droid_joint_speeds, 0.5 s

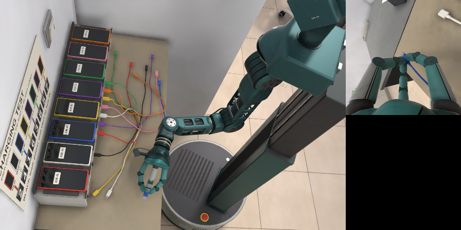R joints -39 -6 107 96 -59 96, 247 395 67, -13 86 -50, 9 -49 -87, 6, tips 0 -3 146, 13 8 152, -13 8 151. Torso joints 663. Base. Camera 205 733 1228, 7 -49 -87, -89 -41 17

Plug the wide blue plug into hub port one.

[-0.13, -0.25, 0.27, 0.05, 1.14, -0.25, 1.00, 0.000, 0.000, 0.000, 0.000, 0.000, 0.000, 0.000, 0.000, 0.000, 0.000, 0.000, 0.000, 0.000]
